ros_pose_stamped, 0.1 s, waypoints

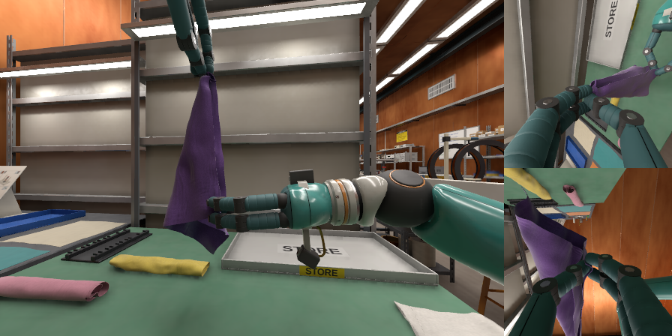R 451 86 194, 1 100 -9, -100 1 -1, 0, tips 0 -5 147, 12 5 148, -12 6 148. L 477 128 420, 71 -1 -70, -70 -9 -71, 0, tips 0 3 145, 12 -3 148, -12 -1 146. Base. Head 7 0. Camera 198 11 253, 99 12 0, 12 -99 0
right_pose: {position: {x: 0.4508, y: 0.0864, z: 0.1939}, orientation: {x: -0.521, y: 0.522, z: 0.474, w: 0.481}}
right_gripper: {position: 0.0000}
right_thumb: {thumb_x: 0.0000, thumb_y: -0.0055, thumb_z: 0.1472}
right_index: {index_x: 0.0115, index_y: 0.0046, index_z: 0.1482}
right_middle: {middle_x: -0.0115, middle_y: 0.0058, middle_z: 0.1478}
left_pose: {position: {x: 0.4767, y: 0.1277, z: 0.4202}, orientation: {x: -0.680, y: 0.624, z: -0.285, w: 0.258}}
left_gripper: {position: 0.0000}
left_thumb: {thumb_x: 0.0000, thumb_y: 0.0034, thumb_z: 0.1452}
left_index: {index_x: 0.0115, index_y: -0.0026, index_z: 0.1476}
left_middle: {middle_x: -0.0115, middle_y: -0.0013, middle_z: 0.1463}
base: {forward: 0.0000, left: 0.0000, turn_left: 0.000}
head: {pan: 0.119, tilt: -0.001}

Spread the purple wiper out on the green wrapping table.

right_pose: {position: {x: 0.4512, y: 0.0829, z: 0.1943}, orientation: {x: -0.522, y: 0.523, z: 0.473, w: 0.479}}
right_thumb: {thumb_x: 0.0000, thumb_y: 0.0118, thumb_z: 0.1382}
right_index: {index_x: 0.0115, index_y: -0.0102, index_z: 0.1416}
right_middle: {middle_x: -0.0115, middle_y: -0.0074, middle_z: 0.1416}
left_pose: {position: {x: 0.4771, y: 0.1281, z: 0.4202}, orientation: {x: -0.681, y: 0.625, z: -0.283, w: 0.255}}
left_thumb: {thumb_x: 0.0000, thumb_y: -0.0089, thumb_z: 0.1390}
left_index: {index_x: 0.0115, index_y: 0.0093, index_z: 0.1418}
left_middle: {middle_x: -0.0115, middle_y: 0.0083, middle_z: 0.1417}
base: {forward: -0.0004, left: 0.0002, turn_left: 0.000}
head: {pan: 0.119, tilt: 0.006}
